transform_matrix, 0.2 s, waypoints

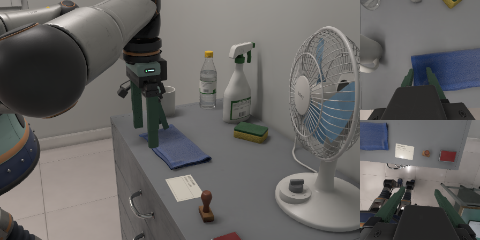R 365 -249 224, 0 0 -100, 1 -100 0, 80. L 542 151 43, 31 2 -95, 5 -100 0, 33. Camera 193 -833 513, 35 84 -40, 92 -39 -1
right matrix: 1.000 0.005 -0.004 0.365 0.005 -1.000 0.002 -0.249 -0.004 -0.002 -1.000 0.224; gripper: 0.080
left matrix: 0.951 0.048 0.305 0.542 0.044 -0.999 0.018 0.151 0.306 -0.003 -0.952 0.043; gripper: 0.033

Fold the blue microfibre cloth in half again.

right matrix: 1.000 0.005 -0.008 0.365 0.005 -1.000 -0.002 -0.250 -0.008 0.002 -1.000 0.224
left matrix: 0.951 0.048 0.305 0.542 0.044 -0.999 0.017 0.151 0.306 -0.003 -0.952 0.044
